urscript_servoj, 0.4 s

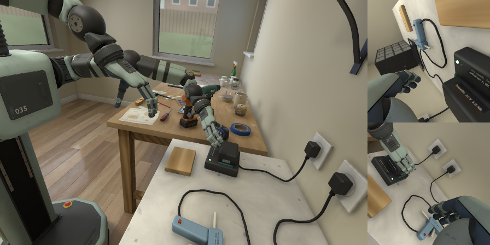R joints 153 9 56 99 57 -20 -1, 504 -39 239, 0 0 -100, 100 0 0, 81, tips 13 -10 103, 18 89 104, 3 90 105, -11 90 102. L joints 107 -2 -31 40 -60 8 -70, 747 127 109, 83 -5 -56, 8 100 3, 81, tips 13 29 92, 18 -107 92, 3 -108 94, -11 -108 90. Torso joints 657. Camera 691 -425 416, -14 89 -44, 97 20 10
servoj([2.6653, 0.1535, 0.9705, 1.7298, 0.9874, -0.3571, -0.0239]) # right
rq_move(0) # right
set_thumb([0.013, -0.010, 0.103]) # right
set_index([0.018, 0.089, 0.104]) # right
set_middle([0.003, 0.090, 0.105]) # right
set_ring([-0.011, 0.090, 0.102]) # right
servoj([1.8759, -0.0305, -0.5376, 0.6922, -1.0460, 0.1326, -1.2188]) # left
rq_move(0) # left
set_thumb([0.013, 0.029, 0.092]) # left
set_index([0.018, -0.107, 0.092]) # left
set_middle([0.003, -0.108, 0.094]) # left
set_ring([-0.011, -0.108, 0.090]) # left
set_torso([0.657])

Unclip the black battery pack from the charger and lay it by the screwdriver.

servoj([2.6662, 0.1539, 0.9709, 1.7308, 0.9876, -0.3571, -0.0234]) # right
servoj([1.6200, 0.0941, -0.3197, 0.2360, -0.9681, -0.1371, -1.1597]) # left
set_thumb([0.013, 0.029, 0.091]) # left
